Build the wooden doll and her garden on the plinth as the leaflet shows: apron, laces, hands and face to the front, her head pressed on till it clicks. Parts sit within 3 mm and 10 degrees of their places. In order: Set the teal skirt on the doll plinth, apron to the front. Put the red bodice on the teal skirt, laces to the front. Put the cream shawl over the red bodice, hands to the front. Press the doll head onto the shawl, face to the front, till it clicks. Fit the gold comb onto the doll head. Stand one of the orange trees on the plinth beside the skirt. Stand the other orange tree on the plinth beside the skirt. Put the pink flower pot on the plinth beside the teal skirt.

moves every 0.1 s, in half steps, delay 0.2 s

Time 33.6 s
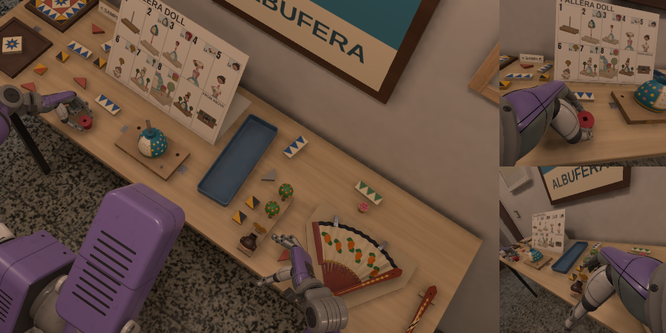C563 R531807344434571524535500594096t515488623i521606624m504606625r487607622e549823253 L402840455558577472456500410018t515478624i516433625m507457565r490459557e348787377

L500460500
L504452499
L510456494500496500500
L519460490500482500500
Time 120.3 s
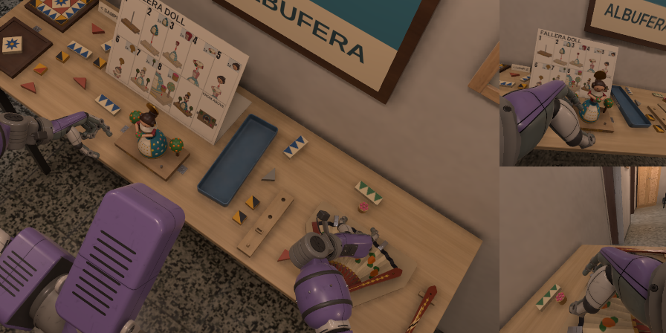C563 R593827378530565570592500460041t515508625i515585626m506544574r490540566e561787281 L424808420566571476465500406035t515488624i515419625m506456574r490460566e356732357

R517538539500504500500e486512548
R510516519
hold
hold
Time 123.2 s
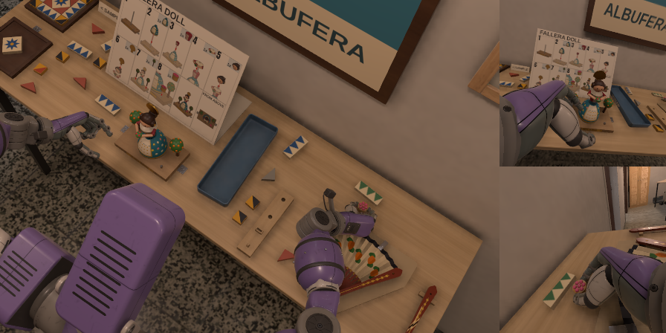C563 R601839394533565569590500457013t515525624i516562625m506544570r490540562e555792299 L424808420566571475465500406035t515488624i515419625m506456574r490460566e356731357

R444474511500490500500i500495499
R416488514500486500500
R401496518500482500500
R394498519500480500500
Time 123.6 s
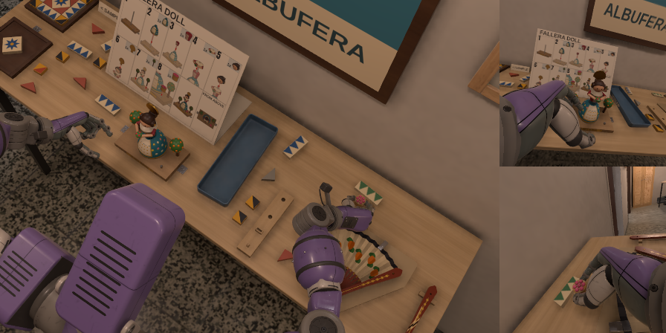C563 R592832395529565571592500462013t515525624i515563625m506544568r490541560e556790298 L424808420566571476465500406035t515488624i515419625m506456574r490460566e356731357

R396498519500480500500t501507499i501493499m500500499r500500499e495496513
R394498521500480500500i501492498m500500498r500501499e491496520
R392498520500480500500t500508498m500500497r500501498e490496522
R394498519500480500500t500505499i501494498m500500498
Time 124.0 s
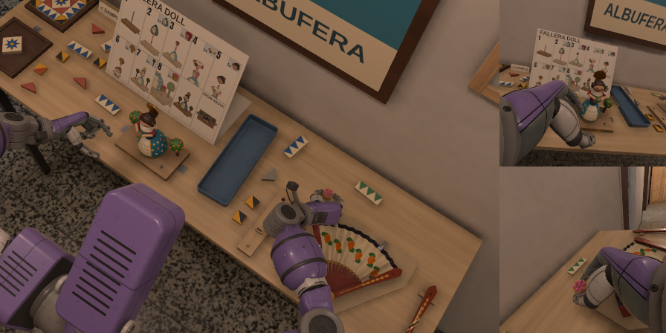C563 R569831400519564574597500475013t515525624i515563626m506544567r490541560e555789301 L424808420566571476465500406035t515488624i515419625m506456574r490460566e356731357

R397496517500480500500i501496499m500500501r500499500
R394496519500480502500
R394498521500480502500r500500502
R394498521500480500500m500500501
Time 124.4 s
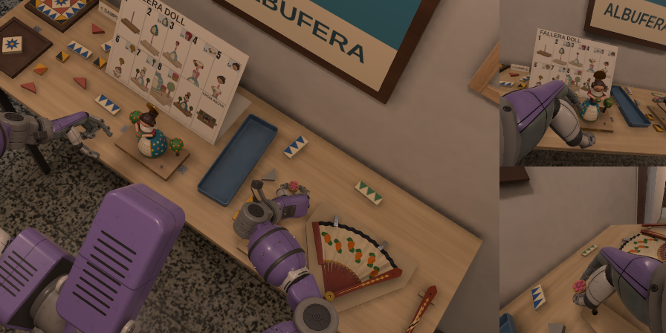C563 R545831404508564576599499490013t515525624i516563626m506544566r490541559e551790307 L424808420566571475465500406035t515488624i515419625m506456574r490460566e356731357

R394498519500480500500
R394498519500480500500
R394498519500480500500
R394498521500480500500
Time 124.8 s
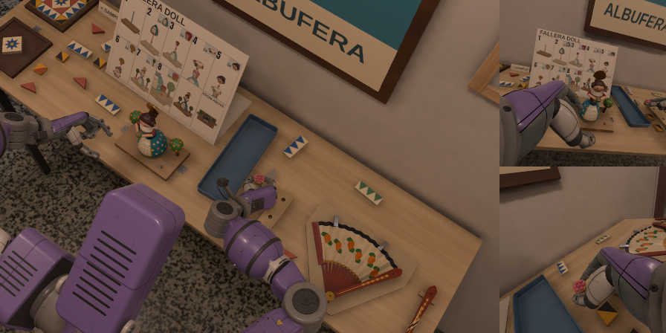C563 R522830408497564576600500504013t515525624i516563626m506544567r490542560e545791316 L424808420566571476465500406035t515488624i515419625m506456574r490460566e356731357

R394496521500480502500e455496546
R394496521500480502500
R394496519500480500500
R394498519500480500500
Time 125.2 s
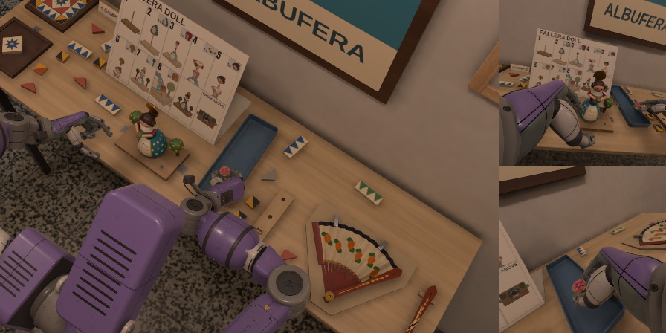C563 R499829413485564575598500519013t515525624i516563626m506544567r490542560e536790326 L424808420566571476465500406035t515488624i515419625m506456574r490460566e356731357

R396498519502482500500
R396498519502480500500
R407502518500482500500
R422508515500484500500e451532521
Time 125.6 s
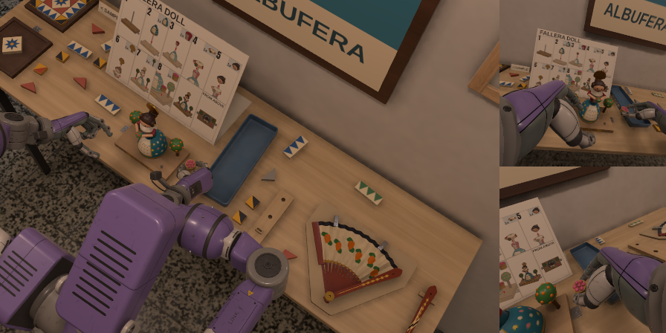C563 R475829417475564573595500533013t515525624i516563626m506544567r490542560e524791335 L424808420566571476465500406035t515488624i515419625m506456574r490460566e356731357

R448522510500490500500
R481530503
R494522500
Rt501505499
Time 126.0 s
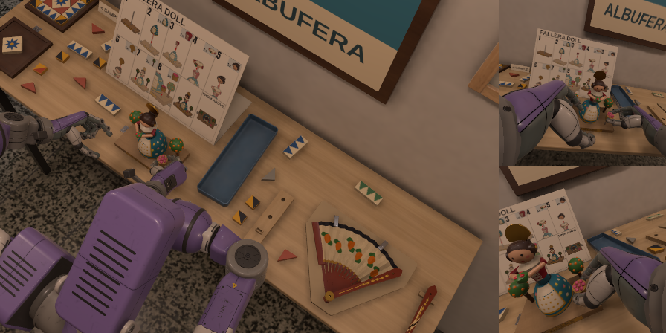C563 R461832420469565570591500541013t515525624i516563626m506544567r490542560e516797338 L424808420566571476465500406035t515488624i515419625m506456574r490460566e356731357

hold
hold
R500502500497500503500
R500504500492500506500
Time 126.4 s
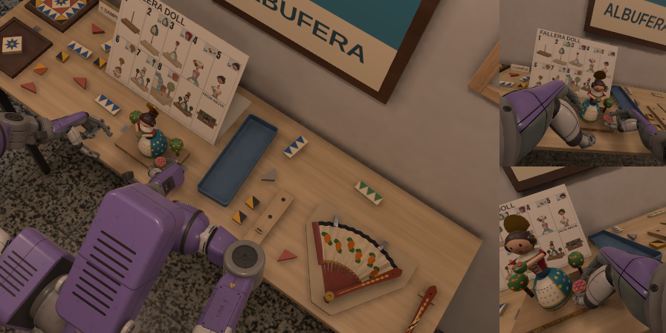C563 R461834420468564570591500541013t515525624i516563626m506544567r490542560e516798338 L424808420566571476465500406035t515488624i515419625m506456574r490460566e356731357

R500506498
R502508500
R500512500
R500512500
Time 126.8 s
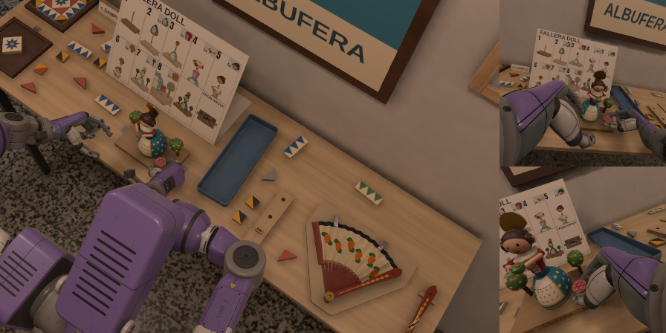C563 R461835419467566568591504541013t515525624i516563626m506544567r490542560e516798337 L424808420566571476465500406035t515488624i515419625m506456574r490460566e356731357

R500512500
R500512500
R500508500
hold
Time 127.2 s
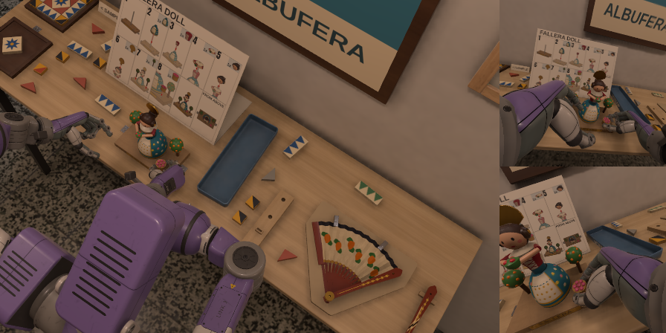C563 R461838420467566568591504541013t515525624i516563626m506544567r490542560e516799337 L424808420566571476465500406035t515488624i515419625m506456574r490460566e356731357

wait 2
Rt500502500i500497500
Rt500499500i500499500
Ri500501500
Rt500498500i500502500
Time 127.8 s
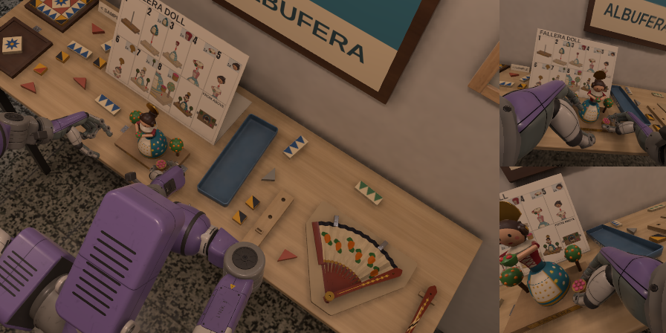C563 R461838419467566568591504541015t515524624i516564626m506544567r490542560e516800337 L424808420566571476465500406035t515488624i515419625m506456574r490460566e356731357

Rt500498500i500503500
Rt500497500i500503500
Rt500493500i500510499m500500502r500499502
Rt500496500m500499504r500499504
Rt500499500i499506500m500500505r500499504
Rm500500504r500499503
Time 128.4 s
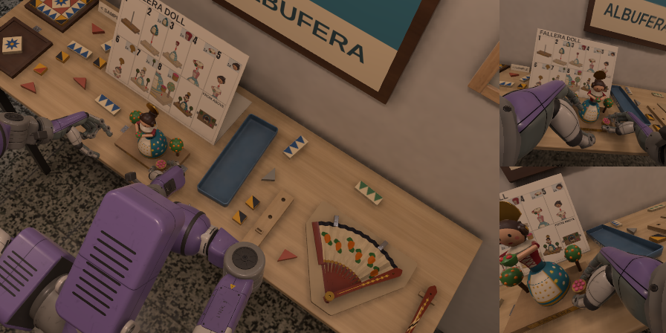C563 R461838419467566568591504541023t515519624i516571626m506544569r490541562e516800337 L424808420566571476465500406035t515488624i515419625m506456574r490460566e356731357

hold
Rr500500501
Rm500500501
Ri500500499
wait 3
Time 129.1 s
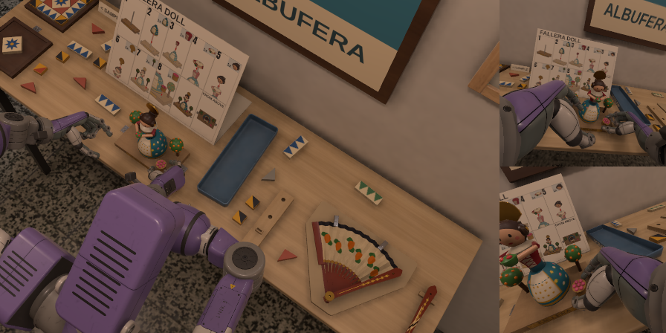C563 R461838419467566568591504541024t515519624i515574625m506543574r490540566e516800337 L424808420566571476465500406035t515488624i515419625m506456574r490460566e356731357

R508484484
R517468467
R518458461
R511456464
R494446466
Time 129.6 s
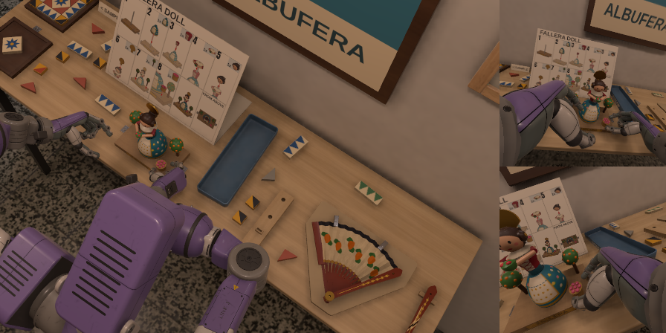C563 R463834415467566568591504541024t515519624i515574625m506543574r490540566e521797335 L424808420566571475465500406035t515488624i515419625m506456574r490460566e356731357

R478434466e498442510
R463422466e483432516
R453414467e470426519
R455424472e469420515
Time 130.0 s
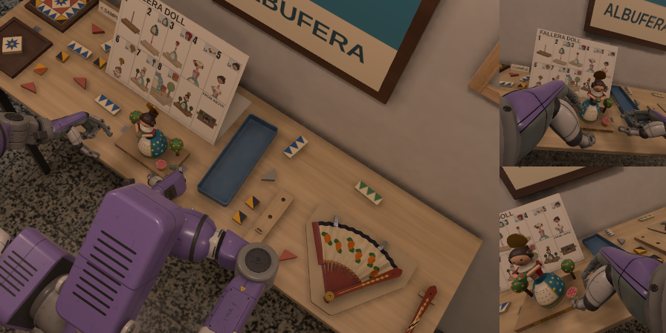C563 R461821407467565568591504541024t515519624i515574625m506543574r490540566e521786337 L424808420566571475465500406035t515488624i515419625m506456574r490460566e356731357

R465440477e473416508
R481466487e481450503
hold
hold
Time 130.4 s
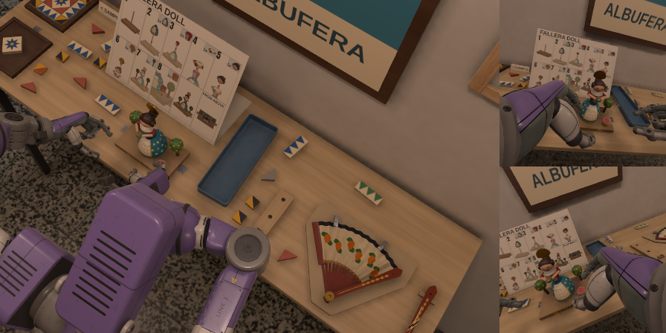C563 R452806402467565568591504541024t515519624i515574625m506543574r490540566e516772339 L424808420566571475465500406035t515488624i515419625m506456574r490460566e356732357

hold
R500500500
hold
hold
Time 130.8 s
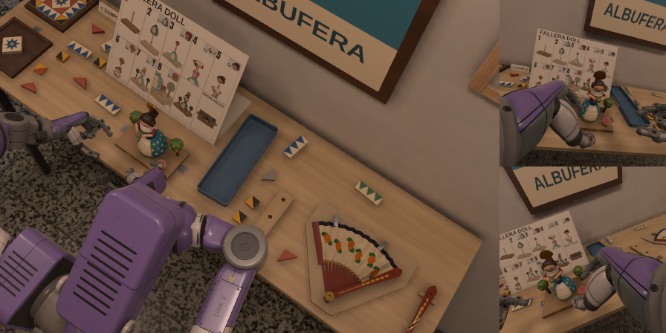C563 R452806402467566568591504541024t515519624i515574625m506543574r490540566e516772339 L424808420566571476465500406035t515488624i515419625m506456574r490460566e356732357

hold
hold
hold
hold
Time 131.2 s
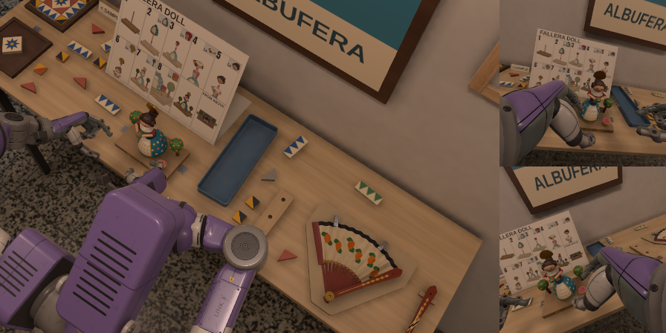C563 R452806401467566568591504541024t515519624i515574625m506543574r490540566e516772339 L424808420566571476465500406035t515488624i515419625m506456574r490460566e356732357

hold
hold
hold
hold
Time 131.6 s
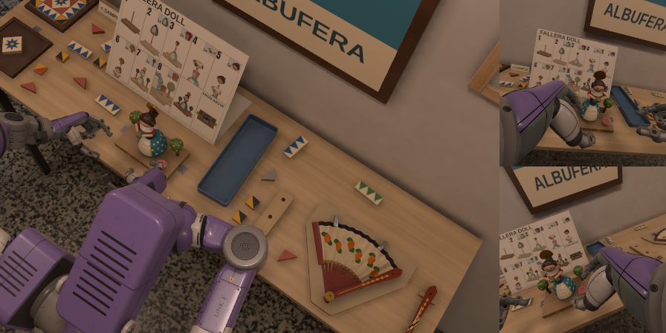C563 R452806401467566568591504541024t515519624i515574625m506543574r490540566e516772339 L424808420566571476465500406035t515488624i515419625m506456574r490460566e356732357

done
